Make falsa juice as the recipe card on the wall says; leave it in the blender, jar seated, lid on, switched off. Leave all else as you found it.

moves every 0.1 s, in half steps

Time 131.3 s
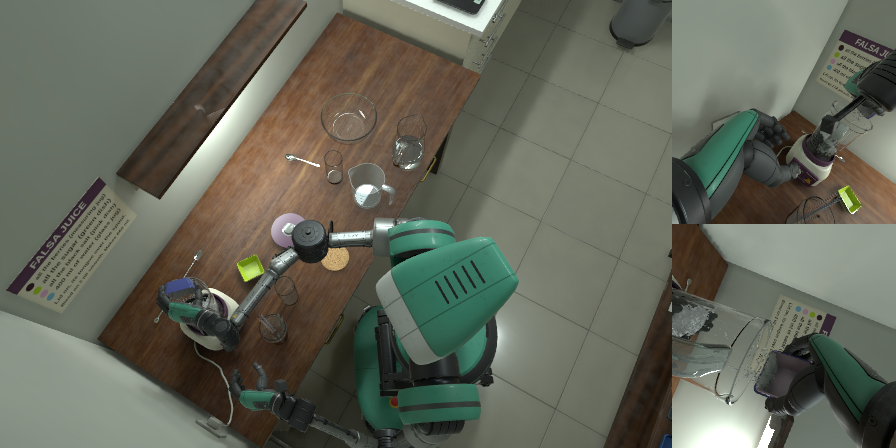C568 R380858347470535589405500468066t516505624i521587626m504584625r488582621l472583609e470849376 L425877292467556576592500540038t515480624i521427626m504426626r487426622l472424610e522910244

R503504490529500510500
R503504490529500510500
R505506491527500509500t499519499e502500489
R504506493523500509500
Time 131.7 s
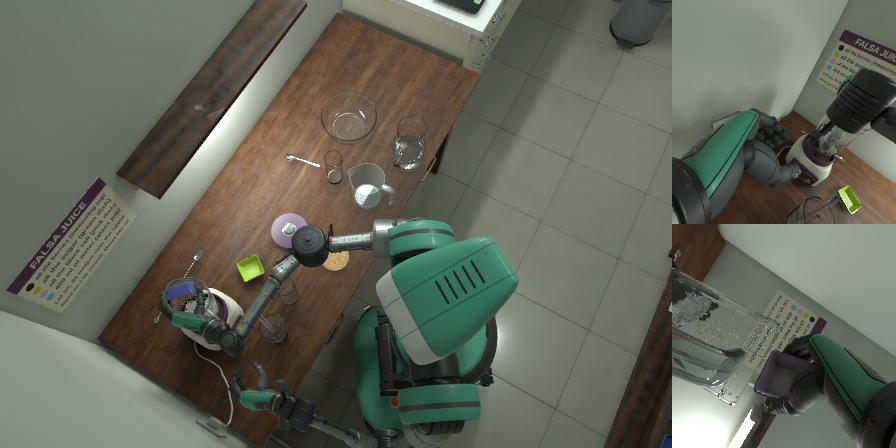C568 R381858345469514594405500469066t516505624i521587626m504584625r488582621l472583609e470850373 L425877292467556576592500540038t515480624i521427626m504426626r487426622l472424610e522910244

R503502495517500507500
hold
hold
R500500500500500500500
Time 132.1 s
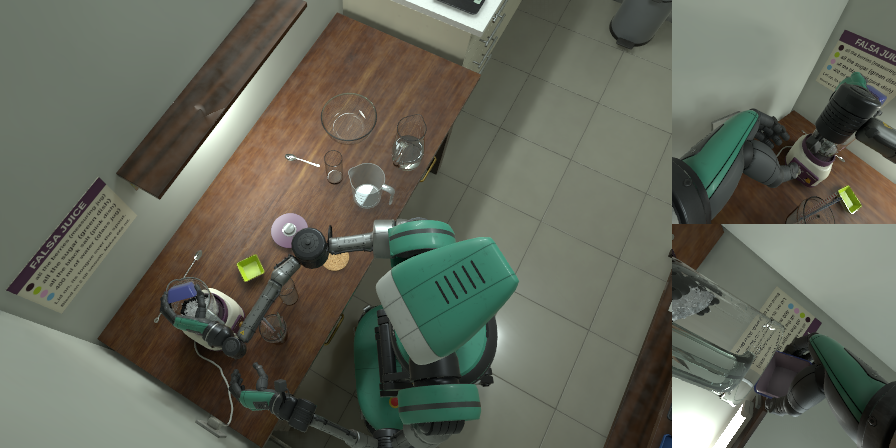C568 R381858344469504595405500469065t516505624i521587626m504584625r488582621l472583609e470850372 L425877292467556576592500540038t515480624i521427626m504426626r487426622l472424610e522910244

hold
hold
hold
R502498501
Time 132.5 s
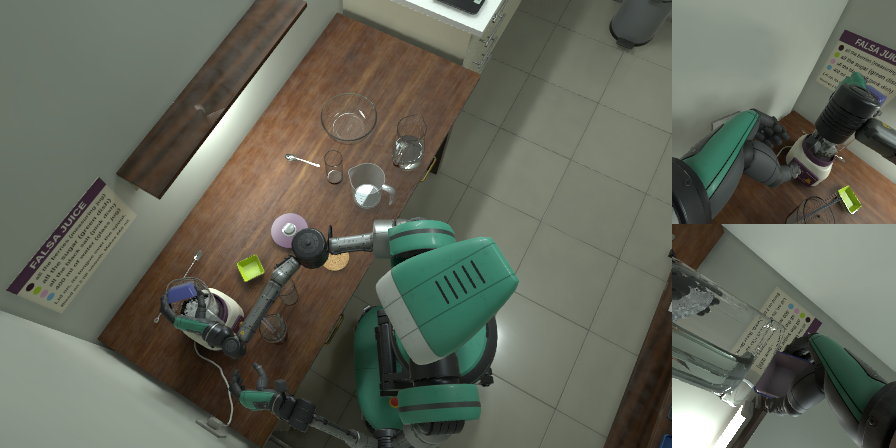C568 R381859344469504595405500469065t516505624i521587626m504584625r488582621l472583609e470850372 L425877292467556576592500540038t515480624i521427626m504426626r487426622l472424610e522910244

hold
hold
hold
hold
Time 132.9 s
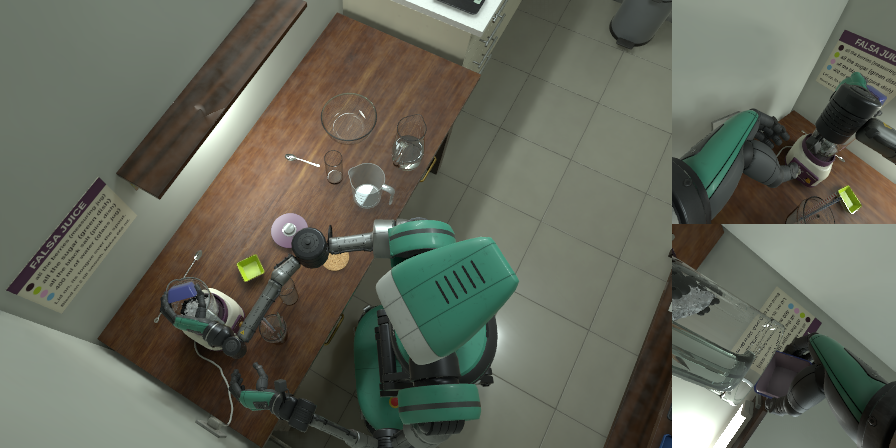C568 R381858344469504595405500468065t516505624i521587626m504584625r488582621l472583609e470850372 L425877292467556576592500540038t515480624i521427626m504426626r487426622l472424610e522910244

R498496503492500498500
R499494506485500494500
R498490508475500490500
R497488510469500489500
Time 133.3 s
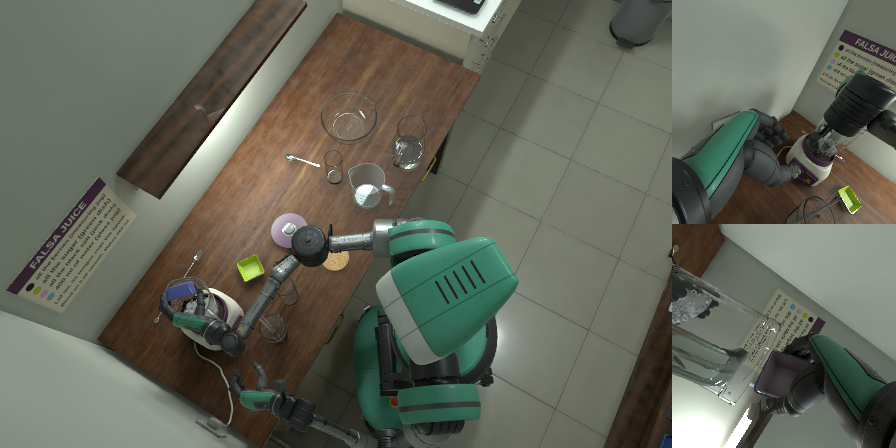C568 R381858345469511594405500469065t516505624i521587626m504584625r488582621l472583609e470849373 L425877292467556576592500540038t515480624i521427626m504426626r487426622l472424610e522910244

R496486511465500489500
R496488514463500488500
R496488514463500488500
R496490514464500486500
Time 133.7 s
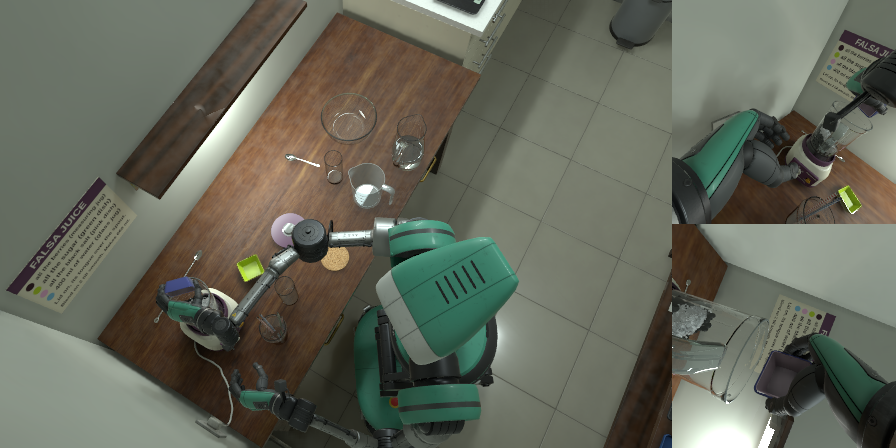C568 R380856347471540587405499468065t516505624i521587626m504584625r488582621l472583609e470848377 L425877292467556576592500540038t515480624i521427626m504426626r487426622l472424610e522910244

R496492514464500486500
R495492513463500488500
R494492515463500488500
R495492516463500488500e499490518
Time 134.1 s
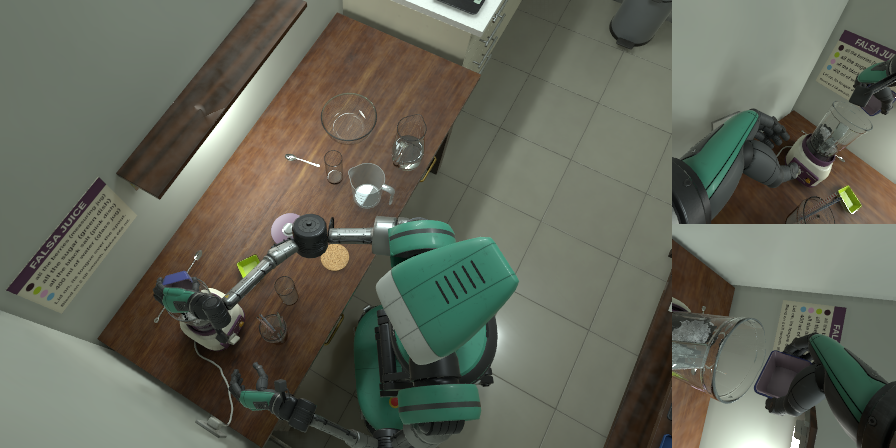C568 R379856350475563573405499468065t516505624i521587626m504584625r488582621l472583609e470847380 L425877292467556576592500540038t515480624i521427626m504426626r487426622l472424610e522910244

R496492514464500486500e502492517
R496490514464500486500e501492514
R496492514463500488500e500494516
R496490519463502488500
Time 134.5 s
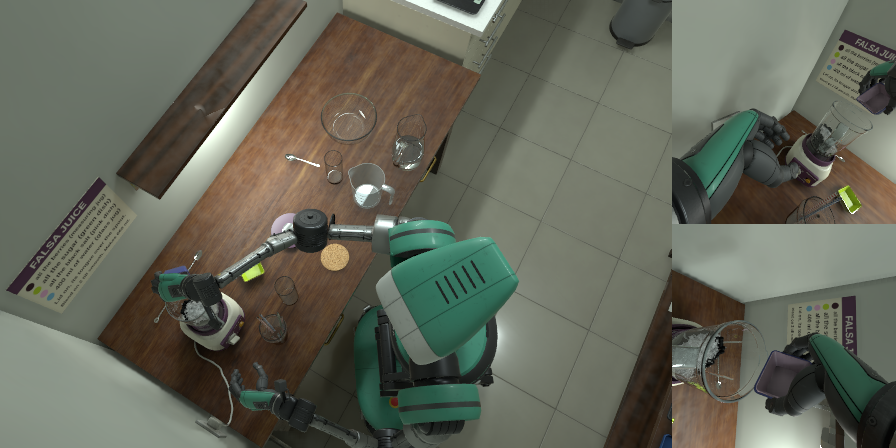C568 R379855352482582554405500468065t516505624i521587626m504584625r488582621l472583609e470845384 L425877292467556576592500540038t515480624i521427626m504426626r487426622l472424610e522910244

R500496539465508493500
R506504566465516496500
R509520584466520499500
R509532593468520500500
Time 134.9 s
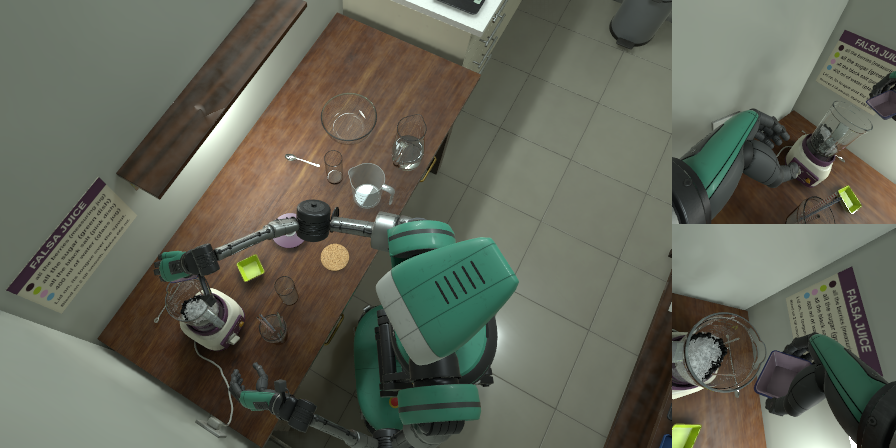C568 R380856363488594533403495478065t515505624i521587626m504584625r488582621l472583609e472849394 L425877292467556576592500540038t515480624i521427626m504426626r487426622l472424610e522910244

R506548594468520500500
R507560592468520500500
R505570588469520501500
R504574585472520500500
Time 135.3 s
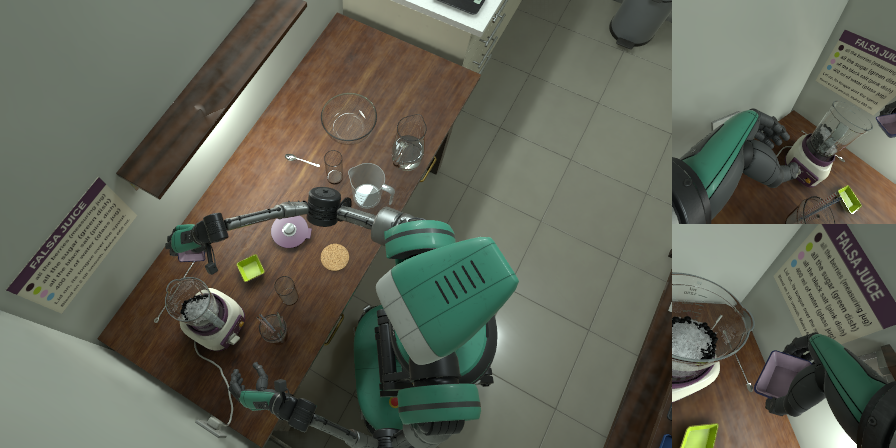C568 R382868381490599513401491493065t515505624i521587626m504584625r488582621l472583609e479860408 L425877292467556576592500540038t515480624i521427626m504426626r487426622l472424610e522910244

R503580583472518500500
R503584578472518500500
R504588574474516501500e544536544
R503588571475516499500
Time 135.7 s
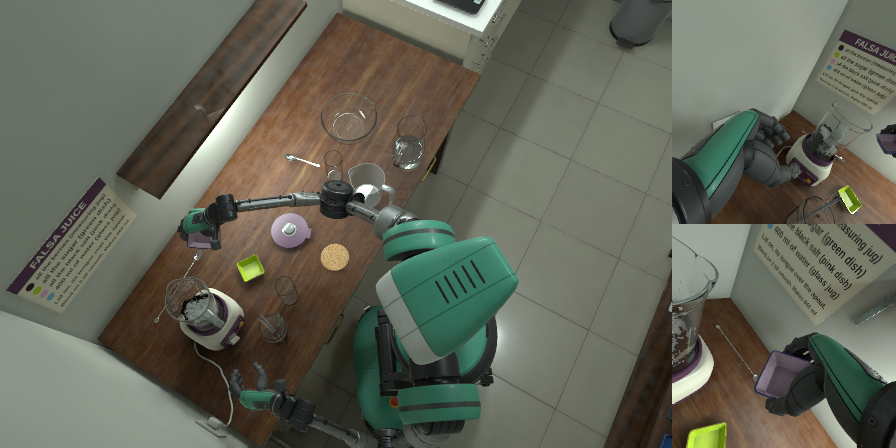C568 R382885396490599494401490507065t515505624i521587626m504584625r488582621l472583609e488869418 L425877292467556576592500540038t515480624i521427626m504426626r487426622l472424610e522910244

R502590568475516499500
R501594565474518501500
R501596563474518501500
R502596561475516499500
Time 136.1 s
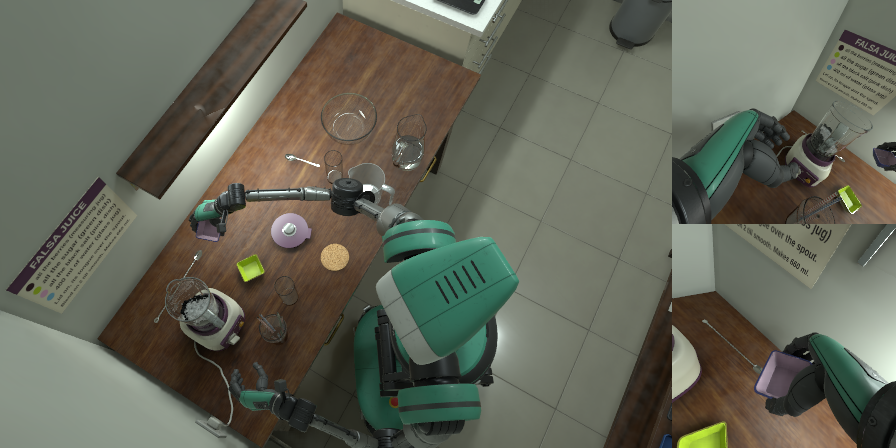C568 R383904409488597477402492520065t515505624i521587626m504584625r488582621l472583609e496876422 L425877292467556576592500540038t515480624i521427626m504426626r487426622l472424610e522910244

R502598557475516499500
R501600554476518502500
R500600548476518502500
R501596542476516502500
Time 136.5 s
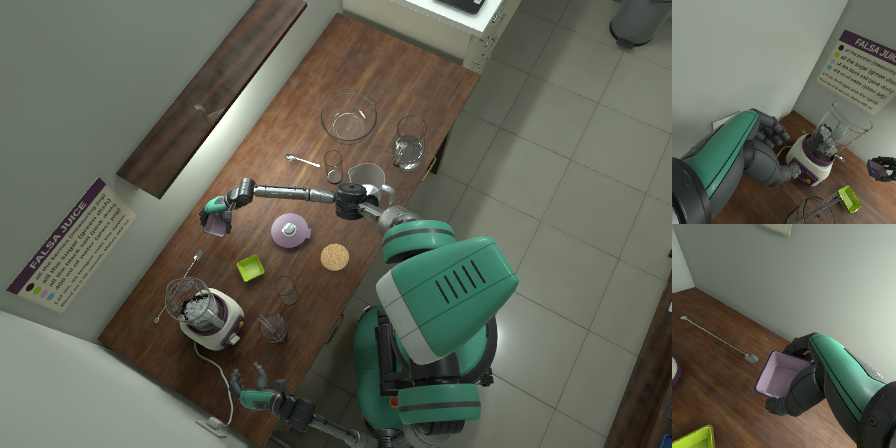C568 R383925420484591462405497533065t515505624i521587626m504584625r488582621l472583609e498881420 L425877292467556576592500540038t515480624i521427626m504426626r487426622l472424610e522910244

R502584529481512501500
R502570517488508500500
R499550506
R499538502500502500500
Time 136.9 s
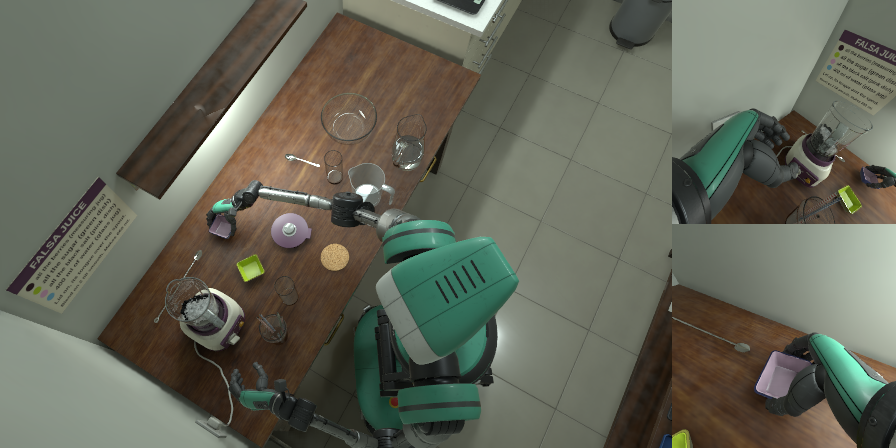C568 R383940424481586454408500538065t515505624i521587626m504584625r488582621l472583609e494883414 L425877292467556576592500540038t515480624i521427626m504426626r487426622l472424610e522910244

R500526500
R501520498
hold
R500502500
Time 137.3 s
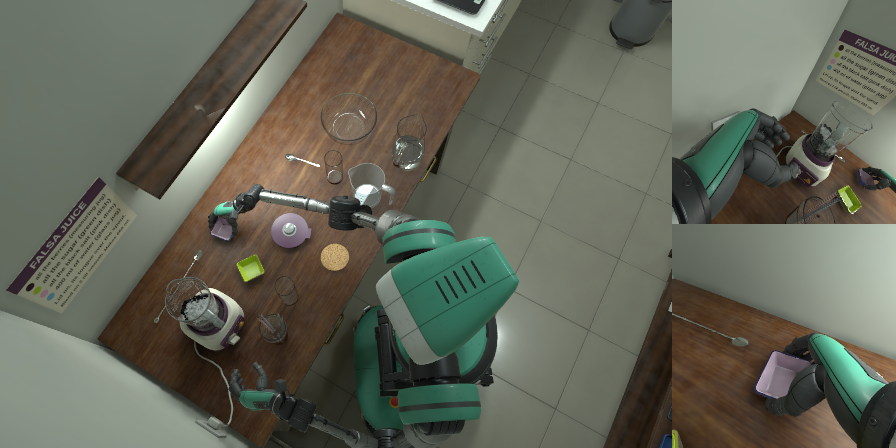C568 R383944424480587454408500539065t515505624i521587626m504584625r488582621l472583609e493883412 L425877292467556576592500540038t515480624i521427626m504426626r487426622l472424610e522910244

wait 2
Rt500518500i500491500m499493499
Rt499512501i500498499m499496499
Rt499495501i500516495m500505499r500505500l500503499
Rt501473493i500529490m500525494r500522496l499514496
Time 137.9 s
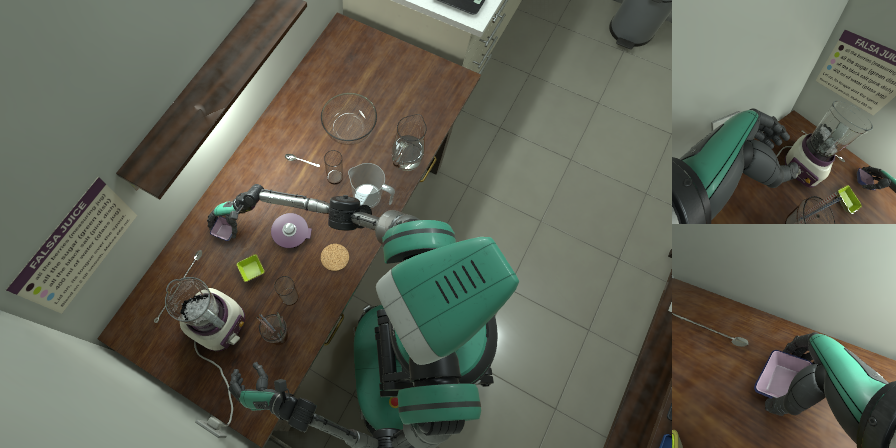C568 R383944424480587454408500539069t515504625i521590624m503585625r487583621l472583609e492883412 L425877292467556576592500540038t515480624i521427626m504426626r487426622l472424610e522910244

Rt500464486i500538484m500542485r500535491l498529487
Rt501469485m500535487r500541484l498532482
Rt499483487i500514491r500526487l499524482
Rm501508495r500513492
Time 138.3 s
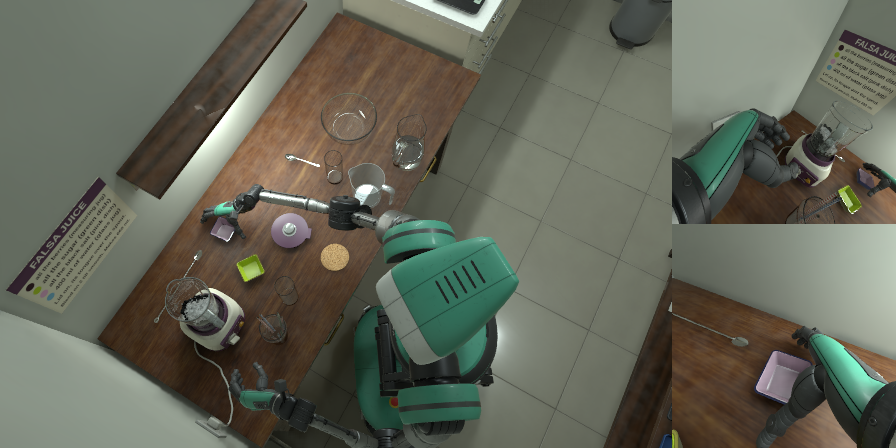C568 R383944424480587454408500539096t516466610i521628609m504626611r487627607l470619591e492883412 L425877292467556576592500540038t515480624i521427626m504426626r487426622l472424610e522910244

Rr500504497l500505495
R500496500
R501476503m500501499l499504495
R505452507
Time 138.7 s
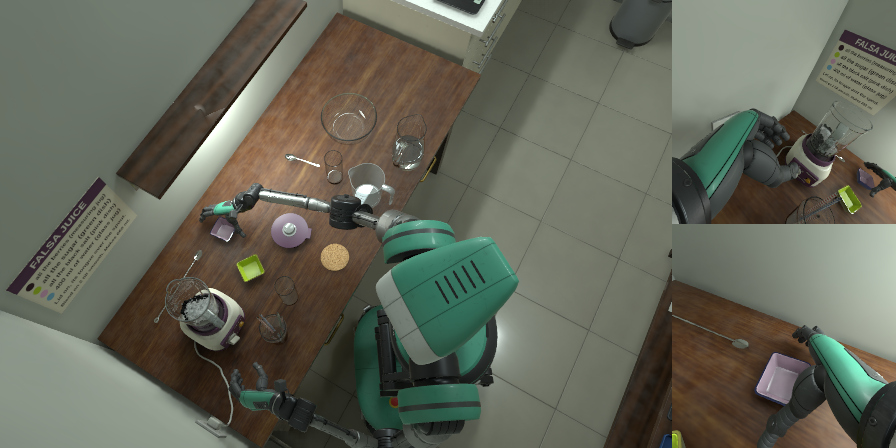C568 R383941425481587454408500539096t515464607i521629607m504630608r487630605l469624585e493883413 L425877292467556576592500540038t515480624i521427626m504426626r487426622l472424610e522910244

R524434514496504502500
R546426517495506504500e581508576
R569426521494508506500e601500586
R581428524493510508500
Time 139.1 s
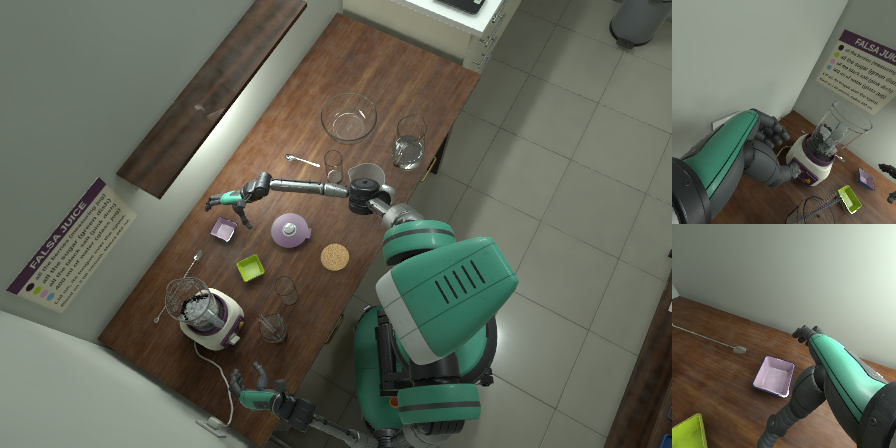C568 R393927428475585454410497543096t515464607i521629607m504630608r487630605l469625583e508885426 L425877292467556576592500540038t515480624i521427626m504426626r487426622l472424610e522910244

R588430528493510508500
R591432527493510508500
R589434526492510507500e604456555
R588438523492510507500e601476533
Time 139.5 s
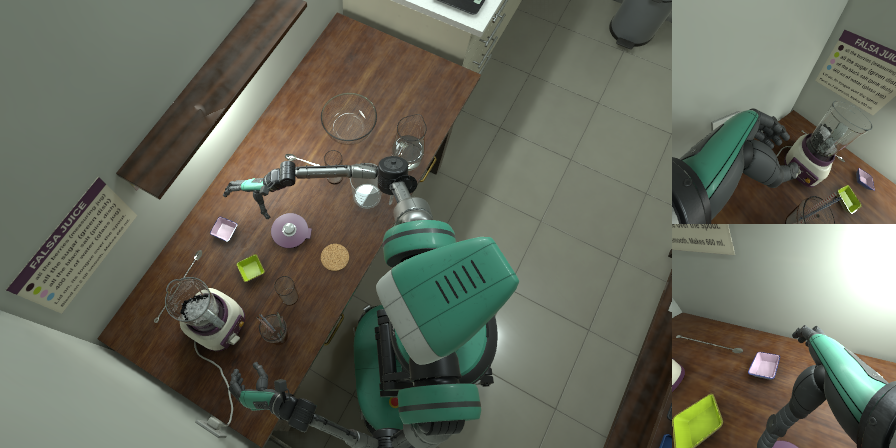C568 R411913432467581452414494550096t515464607i521629607m504630608r487630605l469625583e531877440 L425877292467556576592500540038t515480624i521427626m504426626r487426622l472424610e522910244

R589440526493510508500e602502511
R592442528493510508500e601522493
R598444531493510508500
R599446532493510508500
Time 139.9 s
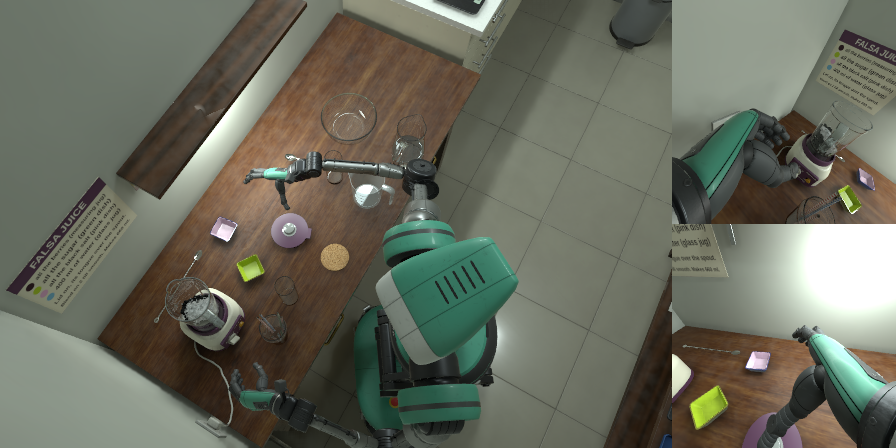C568 R429901436459577452418491556096t515464607i521629607m504630608r487630605l469625583e551881439 L425877292467556576592500540038t515480624i521427626m504426626r487426622l472424610e522910244

R600448535493510508500
R601452533493510508500
R601456533493510508500
R603458534493510508500
